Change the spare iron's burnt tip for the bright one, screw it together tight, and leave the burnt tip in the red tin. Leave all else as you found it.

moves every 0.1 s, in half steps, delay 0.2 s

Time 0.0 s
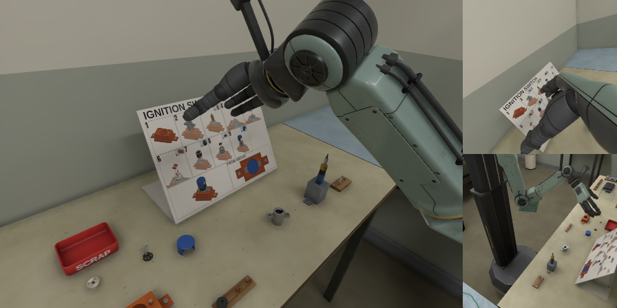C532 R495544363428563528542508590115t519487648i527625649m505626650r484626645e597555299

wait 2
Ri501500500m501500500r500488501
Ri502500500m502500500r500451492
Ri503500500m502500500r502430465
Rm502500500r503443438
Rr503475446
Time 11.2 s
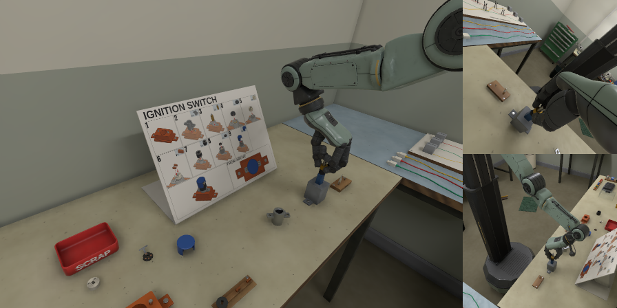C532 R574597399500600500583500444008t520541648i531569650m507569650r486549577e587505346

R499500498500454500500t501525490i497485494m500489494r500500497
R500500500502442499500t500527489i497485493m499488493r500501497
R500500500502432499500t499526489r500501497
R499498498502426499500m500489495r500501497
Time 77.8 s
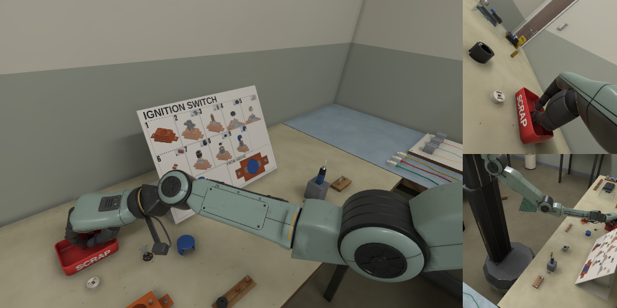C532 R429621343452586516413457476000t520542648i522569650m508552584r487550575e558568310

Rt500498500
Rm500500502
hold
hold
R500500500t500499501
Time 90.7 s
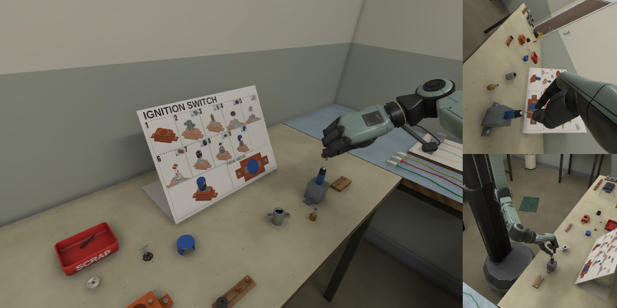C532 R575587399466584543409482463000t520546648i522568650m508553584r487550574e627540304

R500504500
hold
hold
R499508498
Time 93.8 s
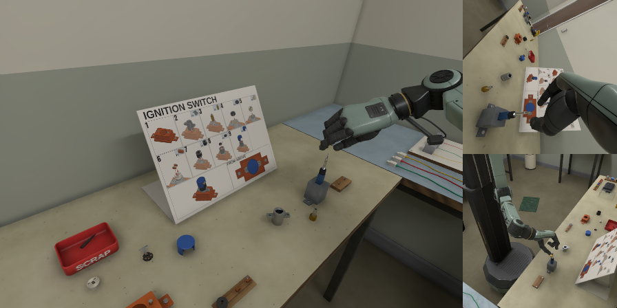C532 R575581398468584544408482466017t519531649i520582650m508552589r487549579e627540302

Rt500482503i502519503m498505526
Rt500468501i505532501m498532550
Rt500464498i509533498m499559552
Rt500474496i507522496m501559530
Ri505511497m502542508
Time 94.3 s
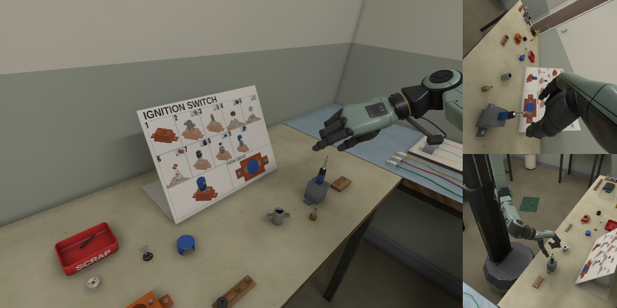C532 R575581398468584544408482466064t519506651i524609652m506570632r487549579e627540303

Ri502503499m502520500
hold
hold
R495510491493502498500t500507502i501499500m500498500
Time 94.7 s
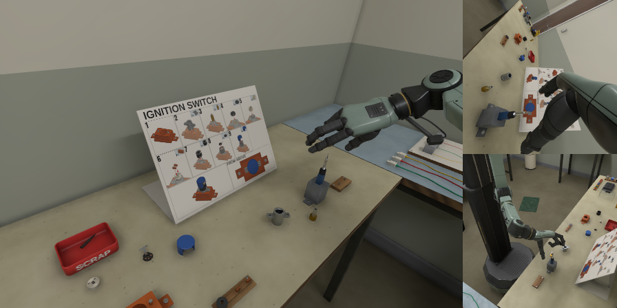C532 R575581398468584544408482466115t519487647i530622650m508625650r487549579e627540303

R491520482484506494500t500511502i501495500m500494500
R487526477481508493500t500513501i500493500m500491500
R487528477481508493500t500511500i500495498m500490500
R489530476481508493500t500509499m500489500
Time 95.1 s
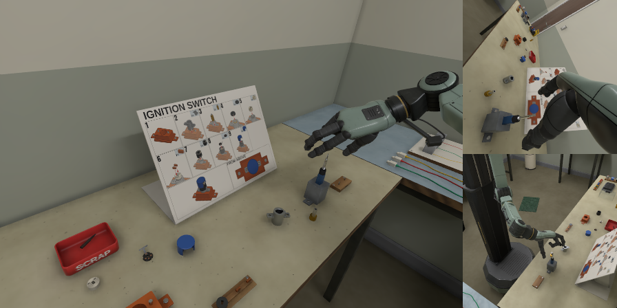C532 R574584396471588538406482470104t519496649i531615652m508621650r487549579e626540302

R489530476483506492500t500509500i500495499m500489500
R489532476483508492500t500509500i500493500m500489500
R487532477483508492500t500510500i500490500m500490500
R488532479483508490500t500510500i500490500m500490500
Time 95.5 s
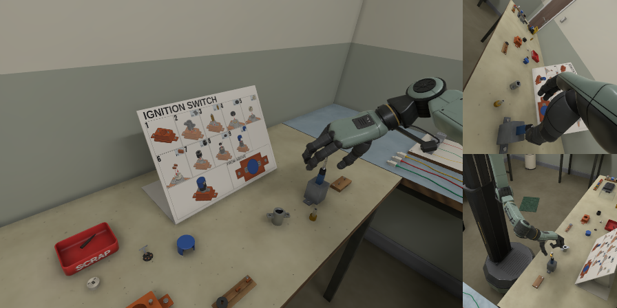C532 R572592390479594527404484478081t519508649i530609650m508607650r487549579e625540301

R488534480483508490500t500509500i500490500m500489500
R488534480483508490500t500509500i500490500m500489500
R490534480485510490500t500509500i500489500m500489500
R491534482487510489500t500509500i500489500m500489500
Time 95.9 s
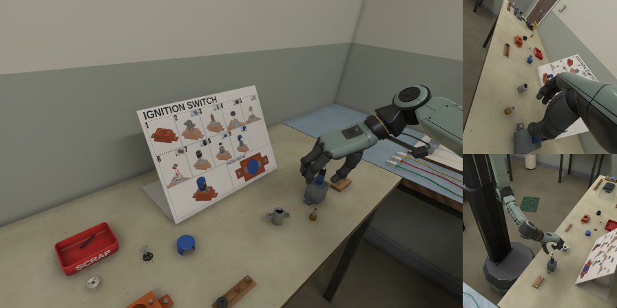C532 R569599385487598515402489486056t519520649i530596650m508593650r487549579e624540301

R491536484487508489500t500507500i500490500m500495500
R493532490487506491500t500503500i500495500m500496500
R494526493490506493500i500499500
R496522495494504493500t500502499i500499499m500497499r500500498
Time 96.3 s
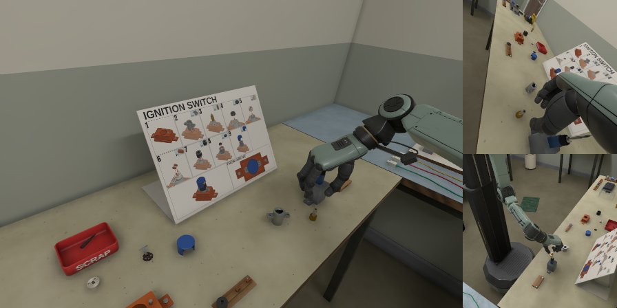C532 R568607380496600505400496493033t519530649i530583650m508582650r487549579e622540302

R499518496496502495500t500501500i500499500m500499500r500500501
R499510498498502499500r500500501
Ri500499500m500501500
hold
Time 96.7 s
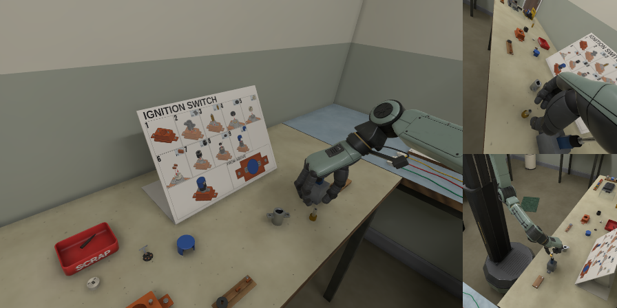C532 R567612379500600500400500496030t519531649i530582650m508580650r487549579e621539304

hold
R500510494
R501522487
R502532485
R501536489
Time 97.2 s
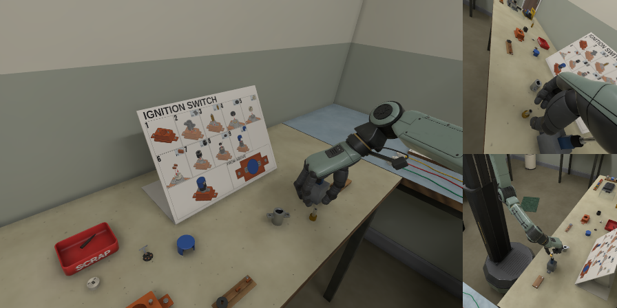C532 R567613379500600500400500496030t519531649i530580650m508581650r487549580e621539304

R500534494
R499526498
R500520500
R500514500
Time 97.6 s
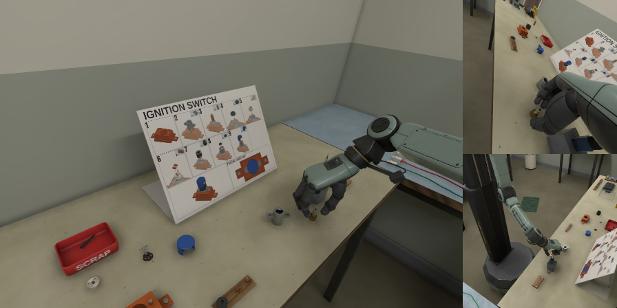C532 R567620376500600499400500496030t519531649i530580650m508581650r487549580e621540304

hold
R500502500
hold
hold
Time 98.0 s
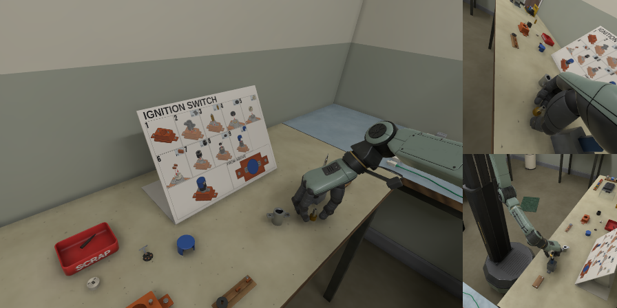C532 R567624376500600500400500496030t519531649i530580650m508581650r487549580e620539305

hold
R502502499t500504500i500498500m500497500
Rt500508500i500494500m500494500
Rt500511500i500491500m500491500
Rt500506499i500491500m500495500
Rt500506499i500496500m500495500
Rt500502499i500501500m500499500
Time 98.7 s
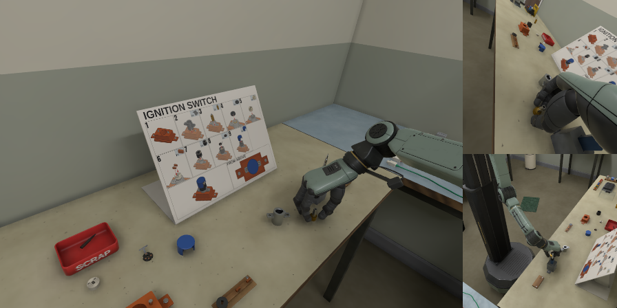C532 R568624376500600500400500496019t519537649i530575650m508575650r487549580e621539304

R500502500t501507498i500500499m500498499r500500498
Rt501511497i499497499m500497498r500500496
Rt501512497i499495499m500495498
R500500500t501509498i499496499m500496498r500500496
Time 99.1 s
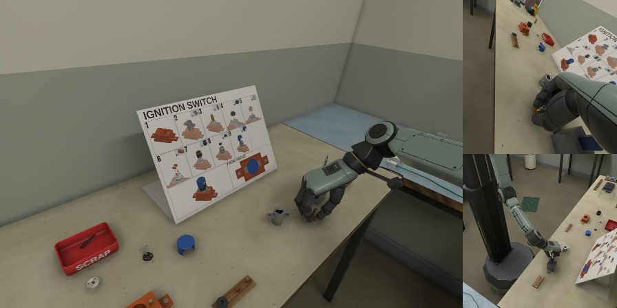C532 R568624376500600500400500496012t519540648i530572650m508572650r487549580e621539304

R500488500r500500497
R500476500i500495498m499495498r500500497
R500472500t500509497r500501497
R500474500r500501497
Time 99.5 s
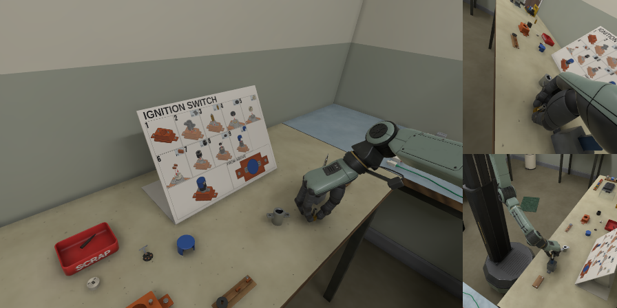C532 R568623376500600500400500496010t520542648i530572650m508572649r487549574e621539304

R500484500t500510497i499496499m500494498r500501497
Rr500501497
hold
Rt500510497i499495499r500501498
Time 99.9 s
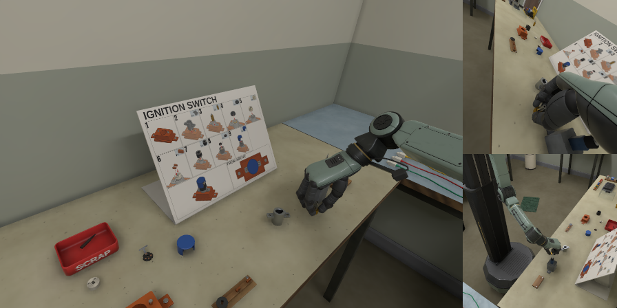C532 R568617376500600500400500496009t520543648i531571649m508571649r487550570e621540303

R500498500
R500486500500498500500
R501470502500494500500
R503448510499486498500
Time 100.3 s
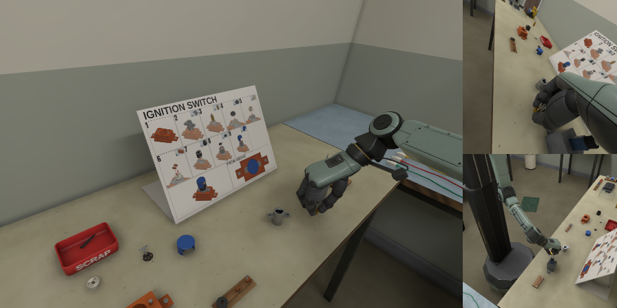C532 R568617376500600500400500496009t520543648i531571650m508571649r487551568e621540303

R505430517499482498500
R507418525500480500500
R509414533500476500500
R511414539498476499500
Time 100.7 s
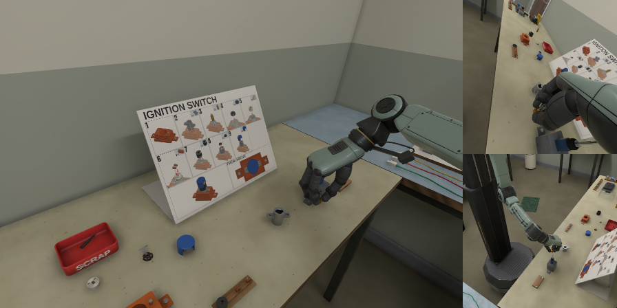C532 R568607378501600500401501488009t520543648i531570650m508571649r487551568e621539305

R512416544498476499500
R515420552498476501500
R516430556498476501500
R518460555499478498500
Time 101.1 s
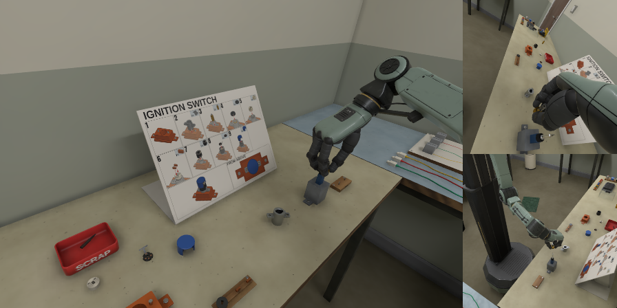C532 R571588386500600501405501470009t520543648i531570650m508571649r487551568e619535317

R516494550499482498500
R508514529500486500500
R503522510500492500500
R500516500
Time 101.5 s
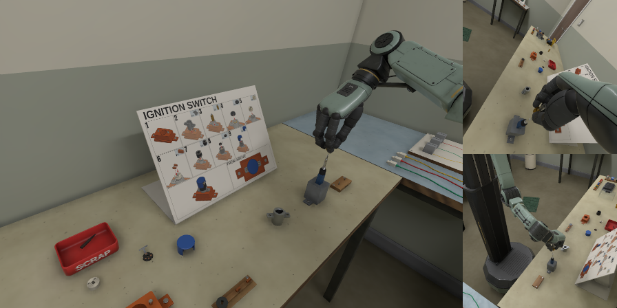C532 R575579398500600500411500455009t520543648i531570650m508571649r487551568e617527332

hold
hold
hold
hold
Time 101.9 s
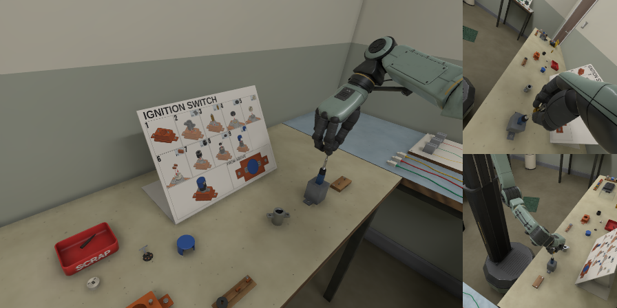C532 R575582399500600500412500452009t520543648i531570650m508571649r487551568e617525335

R502512499500490500500
R502524499500480500500
R500526500500470500500
R501524502500466500500
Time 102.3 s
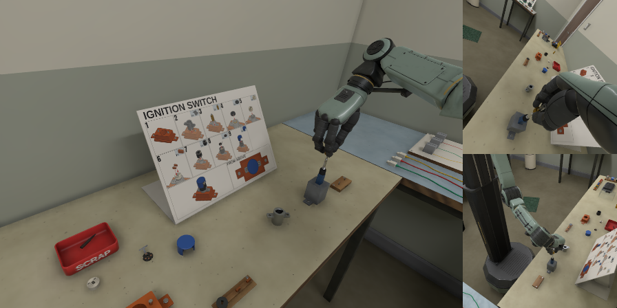C532 R575584399500600500415500447009t520543648i531570650m508571649r487551568e616525335

R501522502500466500500
R500520500500466500500
R498518501500470500500
R498516501500476500500
